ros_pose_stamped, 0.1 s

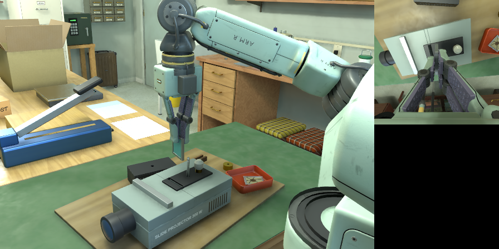R 617 -159 193, 0 -1 -100, -32 -95 1, 5. Base. Camera 173 327 471, 61 -71 -36, -75 -66 2
pose: {position: {x: 0.6173, y: -0.1586, z: 0.1932}, orientation: {x: 0.987, y: -0.160, z: 0.001, w: 0.004}}
gripper: {position: 0.0049}
base: {forward: 0.0000, left: 0.0000, turn_left: 0.000}

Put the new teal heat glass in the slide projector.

pose: {position: {x: 0.6083, y: -0.1417, z: 0.1682}, orientation: {x: 0.997, y: -0.083, z: 0.001, w: -0.001}}
gripper: {position: 0.0000}
base: {forward: -0.0001, left: 0.0000, turn_left: 0.000}
